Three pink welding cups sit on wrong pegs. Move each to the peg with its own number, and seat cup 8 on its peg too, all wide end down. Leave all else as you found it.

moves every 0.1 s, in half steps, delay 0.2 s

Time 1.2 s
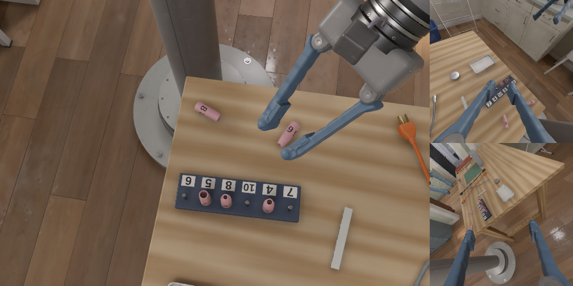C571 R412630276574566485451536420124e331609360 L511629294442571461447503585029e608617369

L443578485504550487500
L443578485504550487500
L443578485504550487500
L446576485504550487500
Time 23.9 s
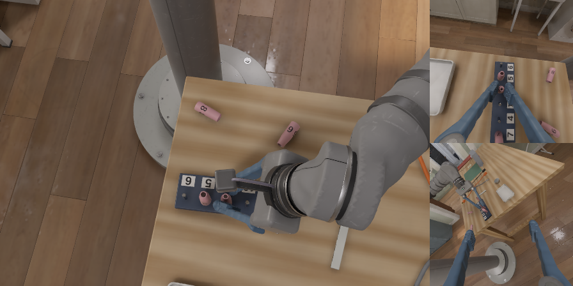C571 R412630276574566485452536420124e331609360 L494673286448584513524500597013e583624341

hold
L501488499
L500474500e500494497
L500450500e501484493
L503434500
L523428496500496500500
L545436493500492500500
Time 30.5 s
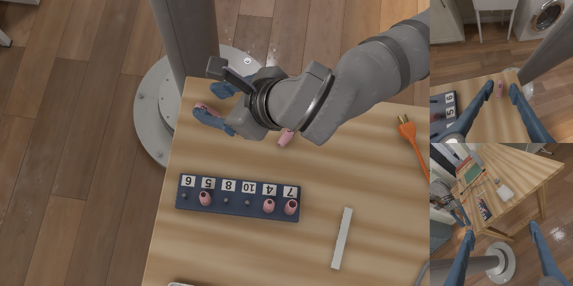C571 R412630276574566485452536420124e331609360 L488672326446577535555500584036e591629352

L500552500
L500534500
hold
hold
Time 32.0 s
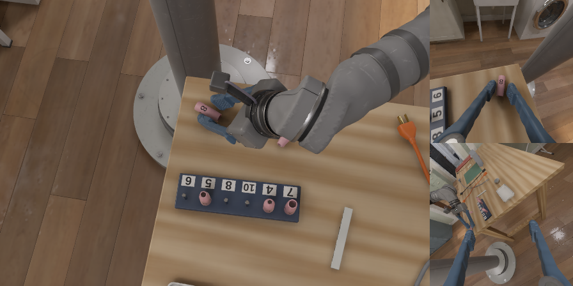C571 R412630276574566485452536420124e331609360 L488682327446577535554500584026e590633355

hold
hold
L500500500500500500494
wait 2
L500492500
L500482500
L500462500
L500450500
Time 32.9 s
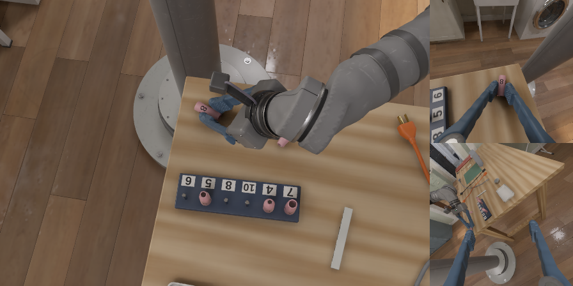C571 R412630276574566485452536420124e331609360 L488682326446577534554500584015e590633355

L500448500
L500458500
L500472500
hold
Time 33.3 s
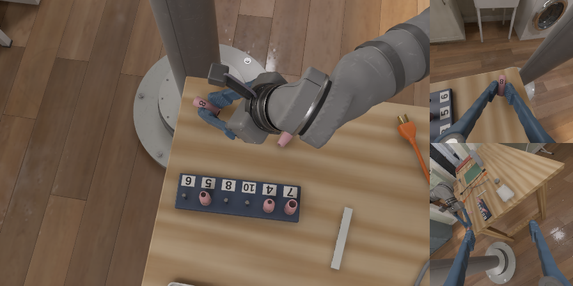C571 R412630276574566485452536420124e331609360 L488676326446577534554500584015e591630353

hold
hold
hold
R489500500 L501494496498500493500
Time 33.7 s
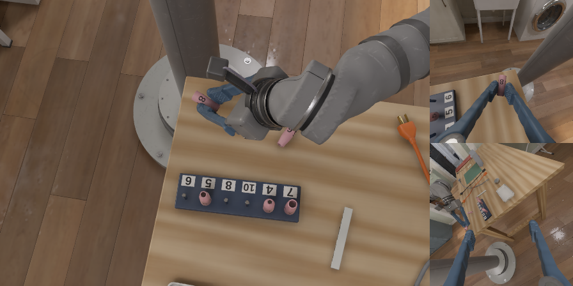C571 R412630276574566485452536420124e331609360 L488672326446577534554500584015e591629353

R474500498 L502486489495498487500
R455500499 L502476480492496476500
R442500498 L505466472489494468500
R433500498 L504460466487492461500
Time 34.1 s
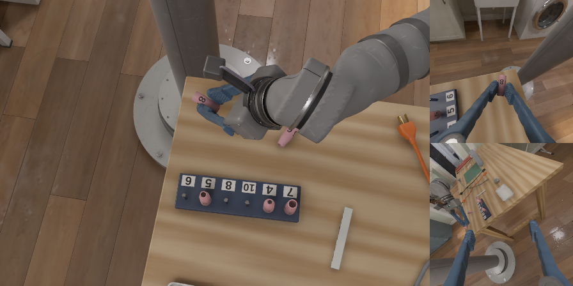C571 R410630276574566485452536420124e330609360 L488671326448579533553499585015e591628351

R431500498 L504458460484492455500
R438500499 L506458459483492454500
R449500499 L506460459481492453500
R466500498 L507464457481492453500
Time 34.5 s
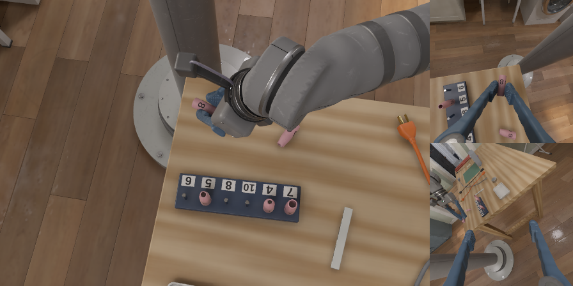C571 R400630276574565485452536420124e328607363 L489665320465590526549495587015e587621342

L507468457481490453500e432424432
L505472456483490451500e427424435
L507474457483490451500
L507478457483492451500
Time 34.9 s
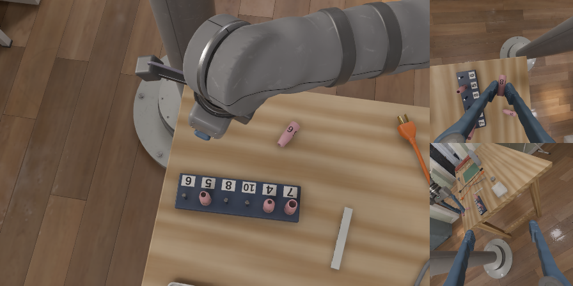C571 R394630275574565485452536420124e327605365 L490660314488598516543491590015e578609331

L507482457481492453500
L507486457481492453500
L507488457481490453500
L507492457481490453500
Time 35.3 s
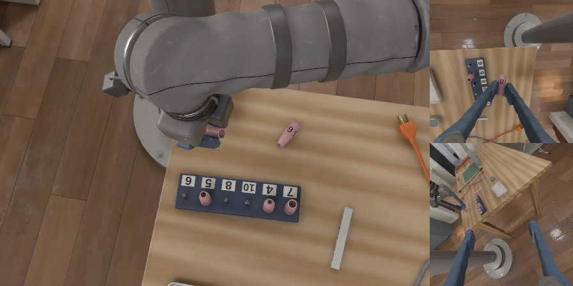C571 R394630275574566485452536420124e327605365 L491657307513599507536489592015e566597322

L507496457481492453500e396424474
L507500457481492453500e390430480
L506502459481492453500e385434486
L507506460481490453500e381446493
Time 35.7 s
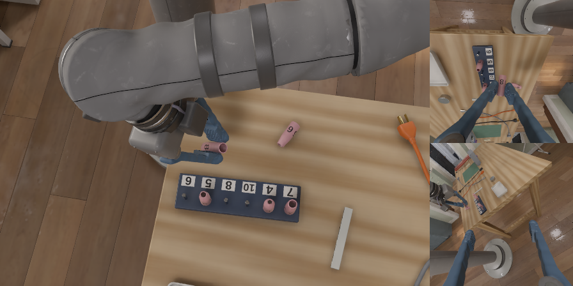C571 R394630275574566485452536420124e327605365 L492656301538593499529489595015e551585316

L508510459481492453500
L507514457481492453500
L506516459481492453500
L504520460481492455500
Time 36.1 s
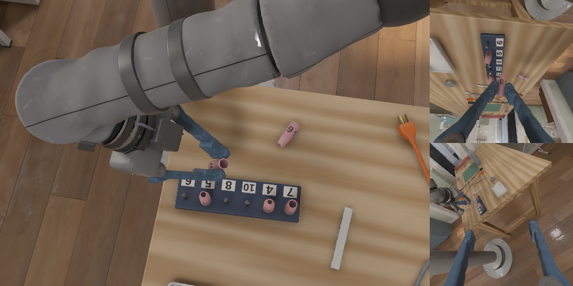C571 R394630275574566485452536420124e327605365 L493657294560579494521491597015e533576314

L504522463483494457500
L503520467485496464500
L501516476488496472500
L499510486
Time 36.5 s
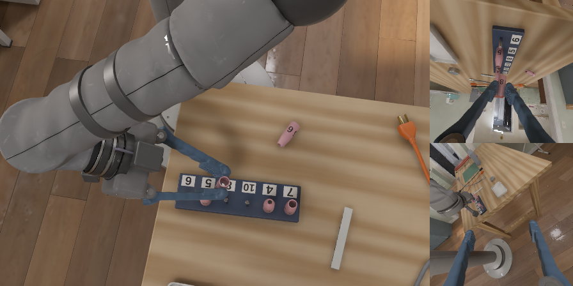C571 R394630275574566485451536420124e327605365 L495660288578561491515495599015e514577316

hold
L500502497
hold
hold
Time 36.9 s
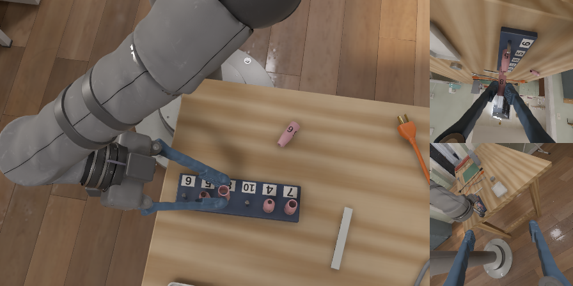C571 R394630275574566485452536420124e327605365 L495662286584553490513498599015e504580318

hold
L501508501
L501516501
L503526500
L503530500499500501500
L500530500
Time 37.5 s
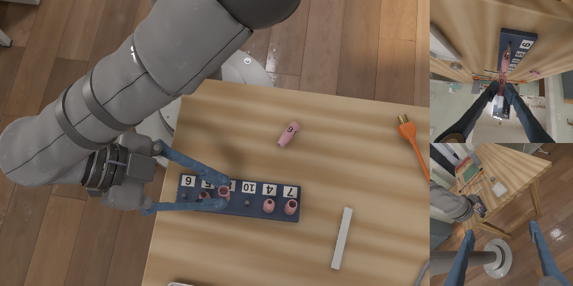C571 R394630275574566485452536420124e327605365 L495663286584553489514498599015e504581318

L500530500
L500532500
L500536500
L500534500
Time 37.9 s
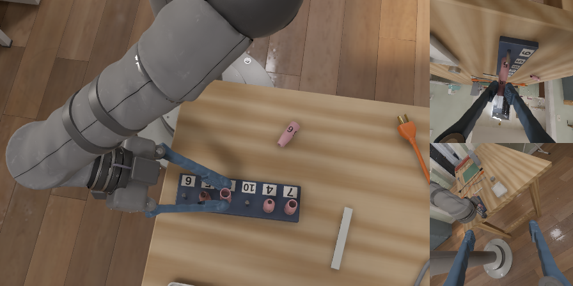C571 R394630275574566485452536420124e327605365 L495667286584554489513499599015e504584317

L500530500
L500522500
hold
hold
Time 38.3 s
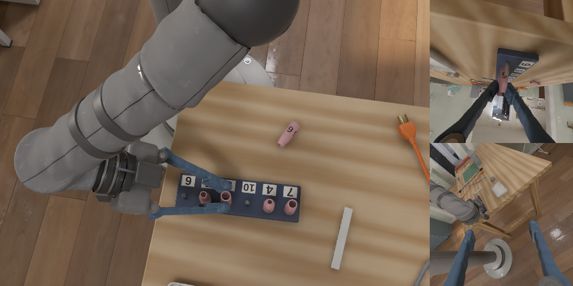C571 R394630275574566485452536420124e327605365 L495673286584554489513499599015e503589318

hold
R500500500 L500504500500500500514
hold
hold
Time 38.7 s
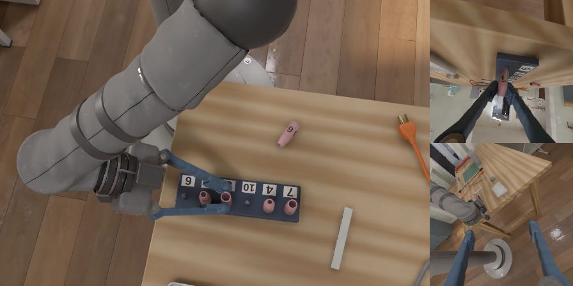C571 R394630275574566485452536420124e327605365 L495674286584554489513499599015e503590318

hold
hold
hold
hold
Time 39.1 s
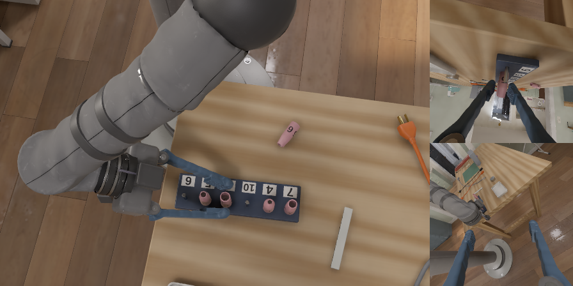C571 R394630275574566485452536420124e327605365 L495674286584553489513499599029e503590318

hold
L500488500501500501540
L500476500501500501540
L500454500500500500540e513466495
L502434504500500500540
L508416521500500500521
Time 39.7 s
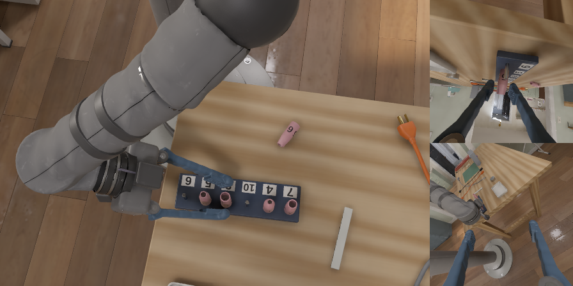C571 R394630275574566485452536420124e327605365 L495672286583554489513499599045e503589318

L514406543
L521400563
L524400574
L525406576e531404510
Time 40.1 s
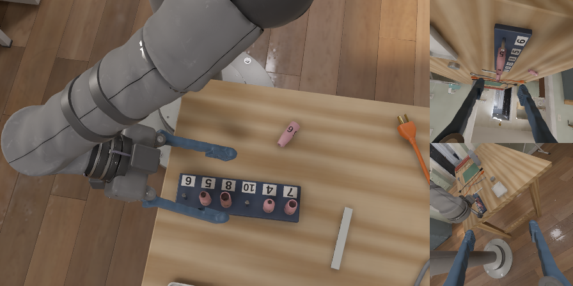C571 R394630275574565485452536420124e327605365 L496660290583554489514499599079e507579317

L524416571
L520434557
L513452542
L509472525
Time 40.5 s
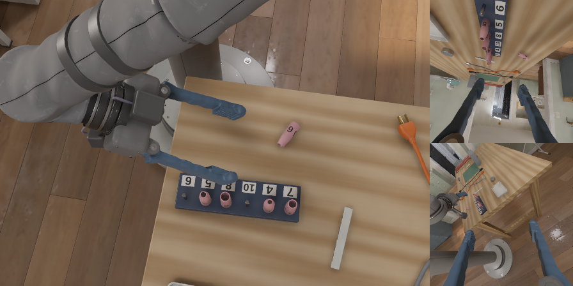C571 R394630275574565485452536420124e327605365 L500645301583555488515499599079e513564318

hold
hold
hold
hold
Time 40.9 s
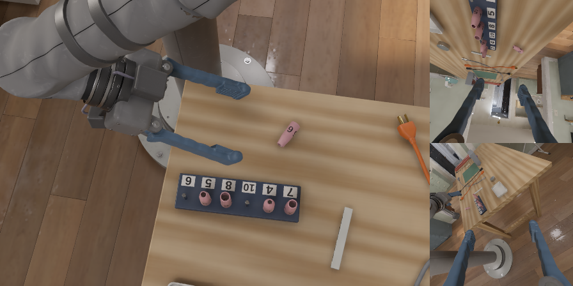C571 R394630275574566485452536420124e327605365 L501641305583554489514499599079e515558319

hold
hold
hold
hold
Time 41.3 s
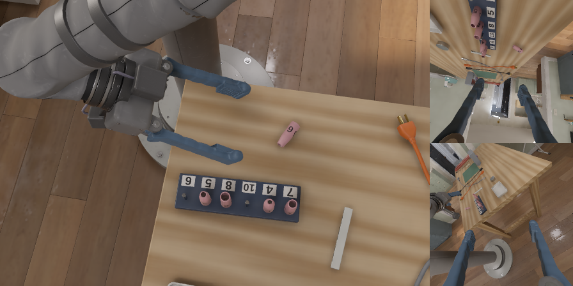C571 R394630275574566485452536420124e327605365 L501641305583554489514499599079e515558319

hold
hold
hold
hold
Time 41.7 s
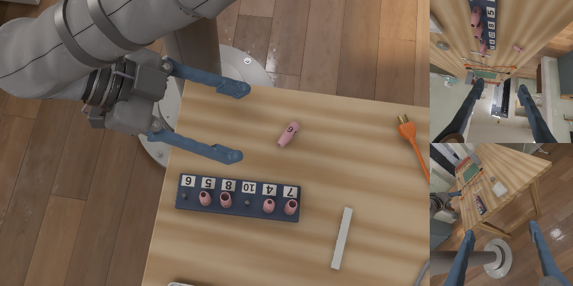C571 R394630275574566485452536420124e327605365 L501641305583554489514499599079e515558319

done
